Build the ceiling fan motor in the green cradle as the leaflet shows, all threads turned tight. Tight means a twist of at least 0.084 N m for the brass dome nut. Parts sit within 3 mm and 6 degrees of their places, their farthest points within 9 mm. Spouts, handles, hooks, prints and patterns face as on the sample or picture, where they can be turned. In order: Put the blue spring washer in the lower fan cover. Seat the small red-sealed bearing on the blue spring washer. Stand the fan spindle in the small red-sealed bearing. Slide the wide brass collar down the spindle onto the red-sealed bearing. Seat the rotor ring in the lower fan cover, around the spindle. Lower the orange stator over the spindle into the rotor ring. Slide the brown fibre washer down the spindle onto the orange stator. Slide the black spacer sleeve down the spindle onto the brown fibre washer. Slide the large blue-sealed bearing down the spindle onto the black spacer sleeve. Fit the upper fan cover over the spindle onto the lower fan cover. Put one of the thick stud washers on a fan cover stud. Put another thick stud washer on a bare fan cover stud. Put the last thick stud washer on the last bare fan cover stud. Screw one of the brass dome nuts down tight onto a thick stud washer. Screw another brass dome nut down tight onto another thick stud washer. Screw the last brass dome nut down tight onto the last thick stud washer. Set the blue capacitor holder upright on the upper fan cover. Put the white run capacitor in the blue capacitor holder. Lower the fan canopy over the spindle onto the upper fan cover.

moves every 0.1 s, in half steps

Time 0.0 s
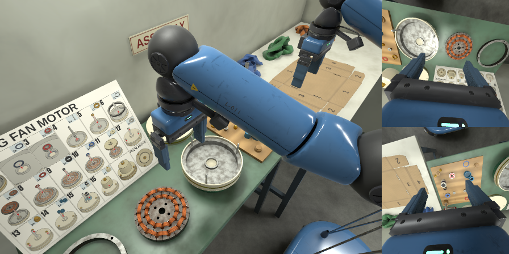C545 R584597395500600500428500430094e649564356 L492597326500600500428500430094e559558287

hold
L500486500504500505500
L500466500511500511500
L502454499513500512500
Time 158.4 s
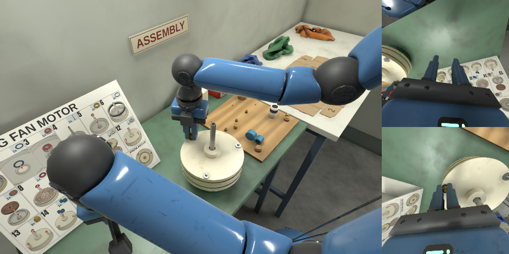C545 R496626365501600501594500465012e573566345 L462613297496599514404500473034e535581261

R500502500501610502500
R500502500501610502500
R500502500501610502500
R500502500501612502500
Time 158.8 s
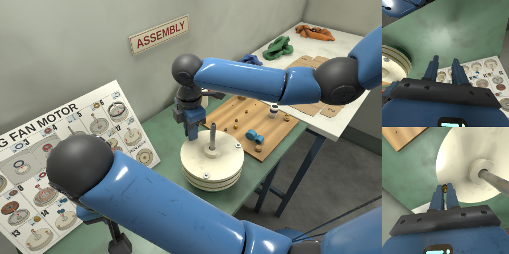C545 R496626365501600501537501407012e573566345 L462613297496599514404500473034e534581261

R500502500501612502500
R500502500501612502500
R500502500501610502500
R500502500501610502500
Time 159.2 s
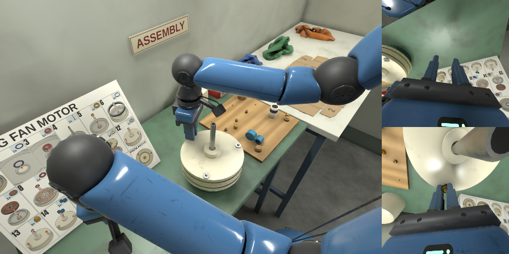C545 R496627365501600501456501410012e573566345 L462613297496599514404500473034e534581261

R499502498501612502500
R499502498501612502500
R499502498501610502500
R499502498501610502500
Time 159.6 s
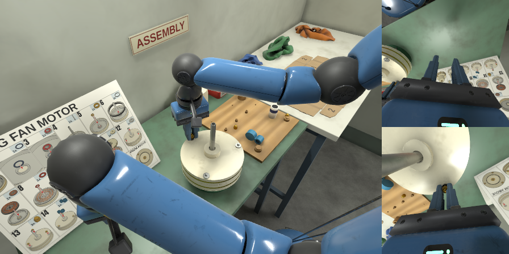C545 R496627365501600501404501473012e573566345 L462613297496599514404500473034e535581261

R499502498501612502500
R499502498501612502500
R499502498501610502500
R499502498501610502500
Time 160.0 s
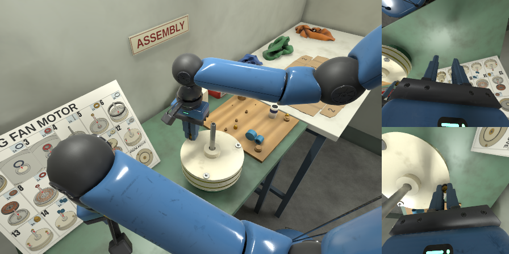C545 R496627365501600501415500553012e573566345 L462613297496599514404500473034e535581261

R497502499501610502500
R497502499501606502500
R497502499501594502500
R497502499501558502500
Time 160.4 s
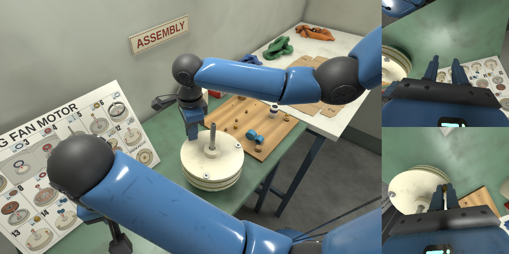C545 R496627365501600501470500595012e573566346 L462613297496599514404500473034e535581261

hold
hold
hold
R500500500500500500500
hold
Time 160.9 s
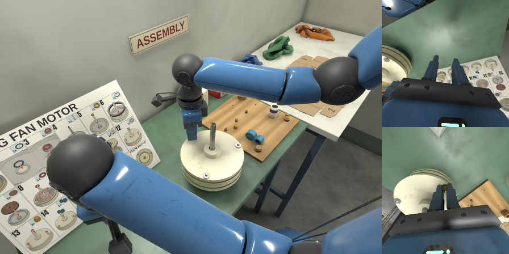C545 R496627365501600501486499599012e573566345 L462613297496599514404500473034e535581261

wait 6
R500500500500500500510
R500500500500500500509
hold
hold
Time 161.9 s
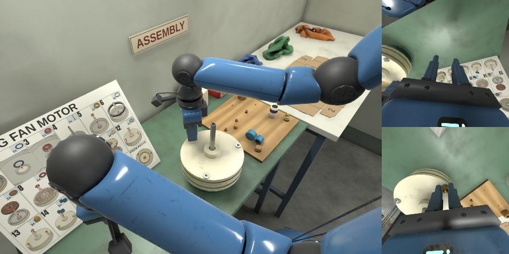C545 R496627365501600501486500599022e573566346 L462613297496599514404500473034e535581261

hold
hold
R500498500500490500500
R499500498500450500500
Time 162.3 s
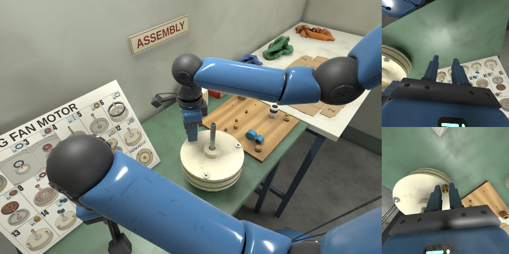C545 R496627365501600501477500597021e573566346 L462613297496599514404500473034e535581261

R497500499500410500500
R497502499500394500500
R498500501500390500500
R500500500499390498500
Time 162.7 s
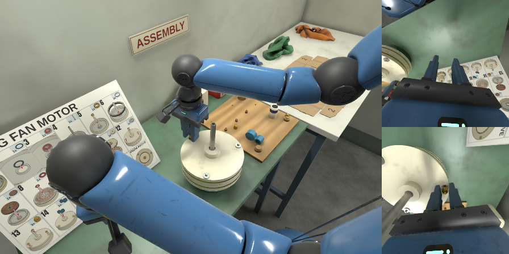C545 R496627365500600501420500560021e573566345 L462613297496599514404500473034e535581261

R502500499499390498500
R502498499497390499500
R500498500497390499500
R500500500500390500500
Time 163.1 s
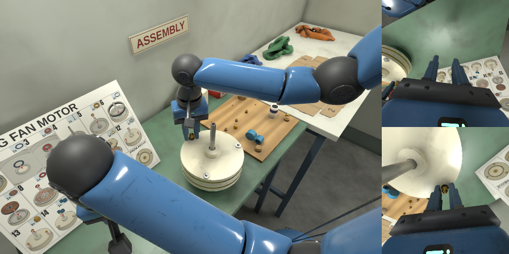C545 R496627365501600501404501471021e573566346 L462613297496599514404500473034e535581261

R500500500500390500500
R500500500499390498500
R500500500499390498500
R502500499500392500500
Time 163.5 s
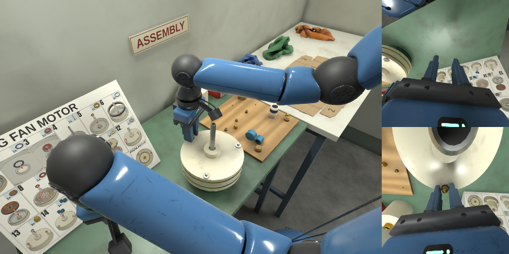C545 R496627365501600501458501409021e573566345 L462613297496599514404500473034e535581261

R502498499500392500500
R500498500499390498500
R500500500499390498500
R500500500500390500500
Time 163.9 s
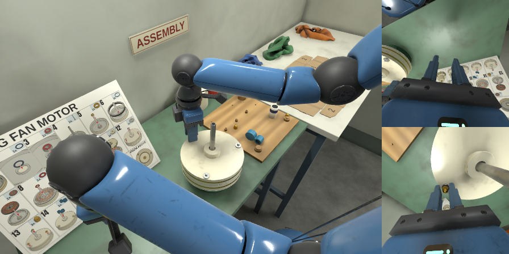C545 R496627365501600501539500408021e573566345 L462613297496599514404500473034e535581261

R500500500500390500500
R500500500499390498500
R500500500499390498500
R500498500500390500500
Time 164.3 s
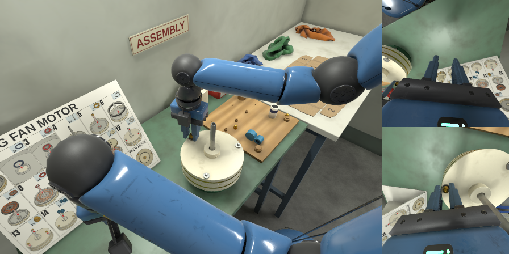C545 R496627365501600501595500468021e573566346 L462613297496599514404500473034e535581261

R500498500500392500500
R502500499499390498500
R502500499499396498500
R500500500500416500500
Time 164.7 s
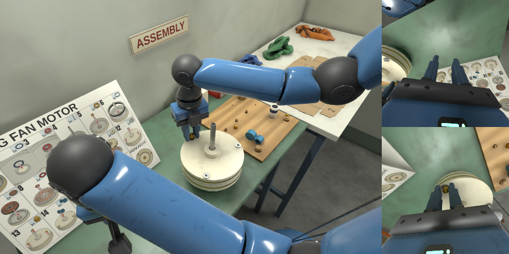C545 R496627365501600501589499545021e573566345 L462613297496599514404500473034e535581261

R500500500500440500500
R500500500500470500500
R500498500
hold
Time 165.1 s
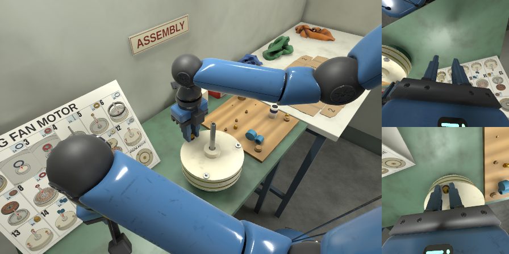C545 R496627365501600501579499562021e573566345 L462613297496599514404500473034e535581261

R500500500500500500479
hold
hold
hold
hold
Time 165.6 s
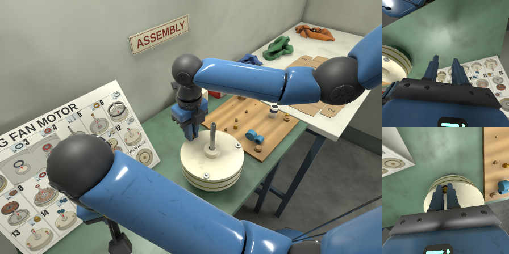C545 R496627365501600501579499562012e573566345 L462613297496599514404500473034e535581261

hold
R499498498500510500500
R499498498501550502500
R499498498501590502500
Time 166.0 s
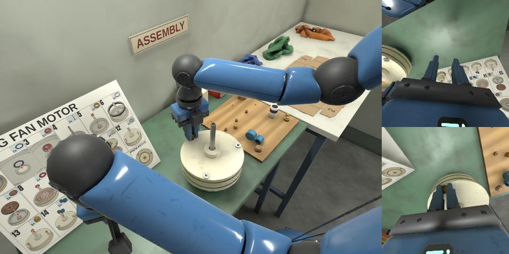C545 R496627365501600501592499539012e573566345 L462613297496599514404500473034e535581261

R499498498501608502500
R499498498501612502500
R499498498501612502500
R497498499501610502500
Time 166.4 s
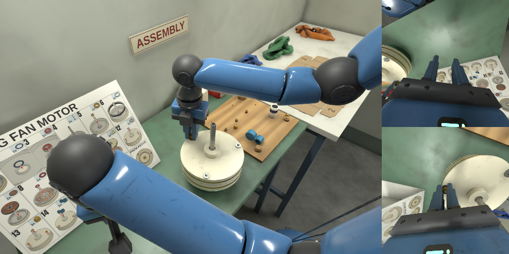C545 R496627365501600501591500458012e573566345 L462613297496599514404500473034e535581261

R497498497501610502500
R497498497501612502500
R497498499501612502500
R497498499501610502500
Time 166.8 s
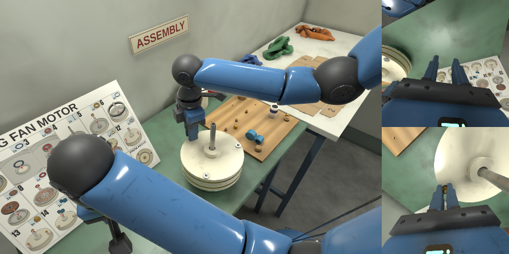C545 R496627365501600501530500405012e573566345 L462613297496599514404500473034e535581261

R497498499501612502500
R497498499501612504500
R497498499501610504500
R497498499501610502500
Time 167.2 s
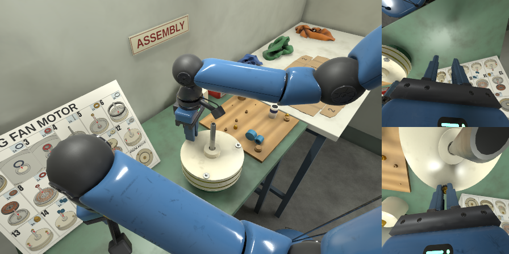C545 R496627365501600500449501414012e573566345 L462613297496599514404500473034e535581261

R497498499501610502500
R497498499501610502500
R497498499501610502500
R498498501503610501500
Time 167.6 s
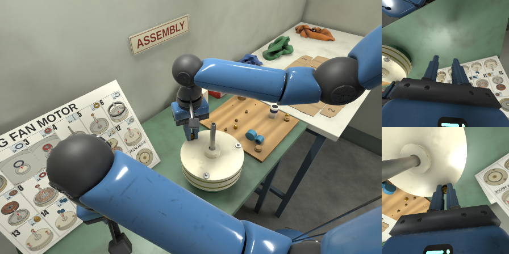C545 R496627365501600500402501480012e573566345 L462613297496599514404500473034e535581261

R498498501503610501500
R498498501501610502500
R498498501501610502500
R498498501501610502500
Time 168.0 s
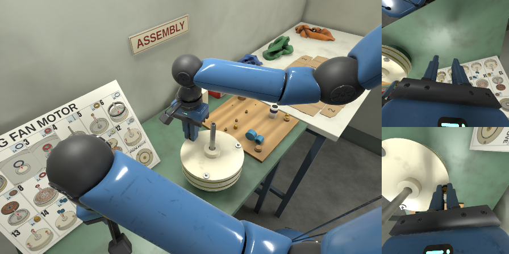C545 R496627365501600500420500560012e573566346 L462613297496599514404500473034e534581261

R498498501503610501500
R500498500503604501500
R500498500501584502500
R500498500501560502500
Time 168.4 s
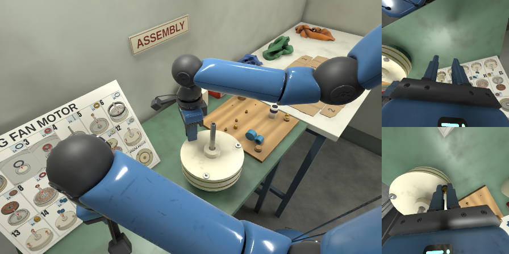C545 R496627365501600500477500597012e573566346 L462613297496599514404500473034e535581261

R500498500501532502500
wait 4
R500496500
hold
hold
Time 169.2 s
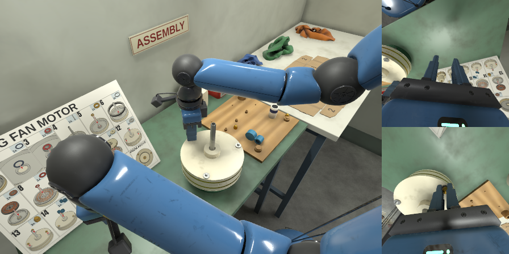C545 R496627365501600500486500599012e573566345 L462613297496599514404500473034e535581261

R500496500500500500510
R500496500500500500509
hold
hold
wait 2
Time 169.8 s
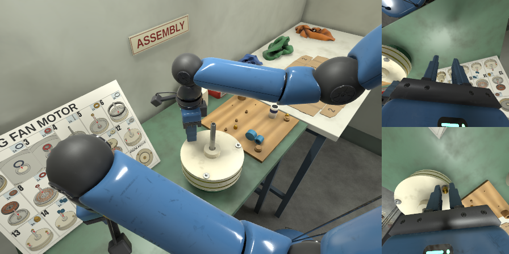C545 R496627365500600501486499599021e573566346 L462613297496599514404500473034e535581261

R502500499500490500500
R502500499500448500500
R502500499499408498500
R500500500499394498500
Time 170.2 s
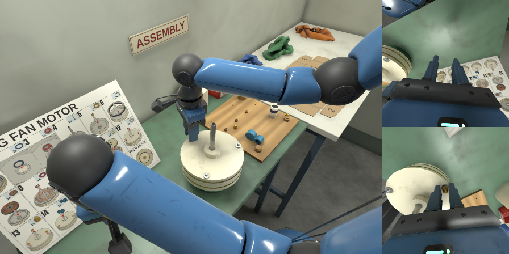C545 R496627365501600501451500587021e573566345 L462613297496599514404500473034e535581261

R500500500500392500500
R500500500500390500500
R500500500499390498500
R500498500499390498500
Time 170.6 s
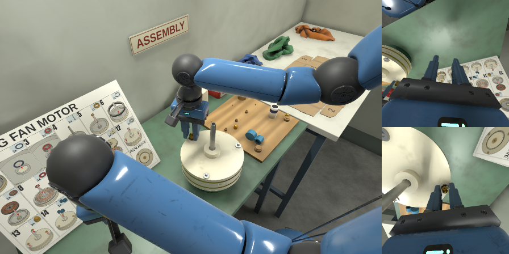C545 R496627365501600501403500522021e573566345 L462613297496599514404500473034e535581261

R502498499500390500500
R502500499500390500500
R500500500499390498500
R500498500499390498500
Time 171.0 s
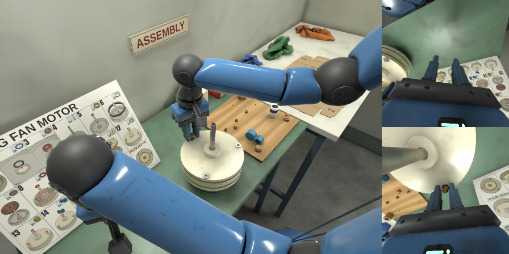C545 R496627365500600501418501442021e573566345 L462613297496599514404500473034e535581261

R500498500499390498500
R500500500499392498500
R500500500500392500500
R500500500500390500500
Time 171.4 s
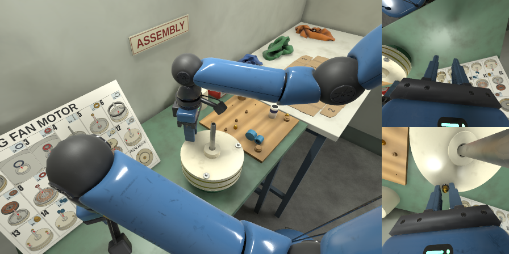C545 R496627365500600501488501401021e573566345 L462613297496599514404500473034e535581261

R502500499499390498500
R500498500499390498500
R500500500500390500500
R500500500500390500500
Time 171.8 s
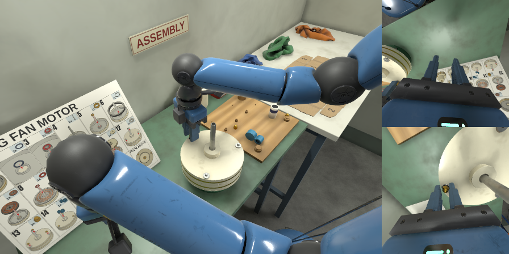C545 R496627365501600501557500418021e573566345 L462613297496599514404500473034e535581261

R502500499499390498500
R500498500499390498500
R500498500500390500500
R500500500500390500500
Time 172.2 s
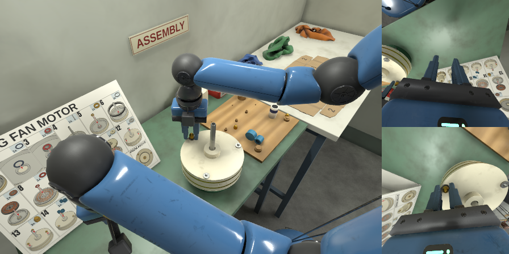C545 R496627365500600501600500499021e573566345 L462613297496599514404500473034e535581261

R500500500499396498500
R500498500499416498500
R500500500500442500500
R502500499500470500500
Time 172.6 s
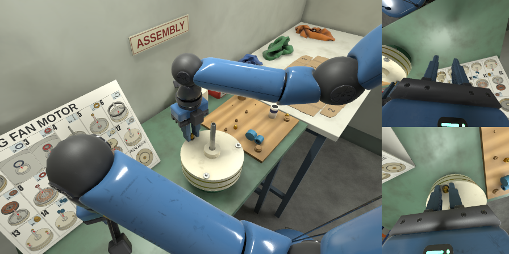C545 R496627365501600501581499558021e573566345 L462613297496599514404500473034e535581261

hold
hold
R500500500500500500479
hold
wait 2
